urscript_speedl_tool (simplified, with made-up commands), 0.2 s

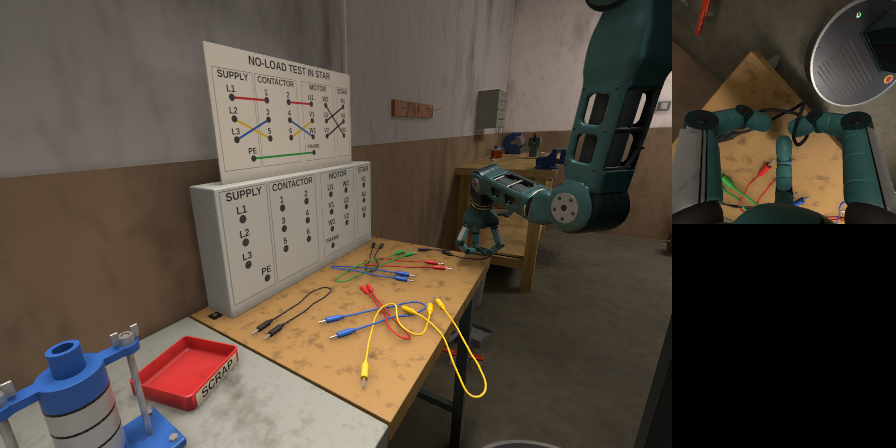R 399 352 859, 0 100 0, -30 0 -95, 19, tips 0 -24 134, 13 7 131, -12 7 131. Base. Camera 381, -1 27 96, 100 4 0

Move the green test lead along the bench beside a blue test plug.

speedl(in_tool([0.001, 0.001, -0.130, 0.00, 0.00, 0.00]), a=5)
rq_move(188)
set_thumb([0.000, 0.000, 0.000])
set_index([0.000, 0.000, 0.000])
set_middle([0.000, 0.000, 0.000])
set_base([0.000, 0.000, 0.00])
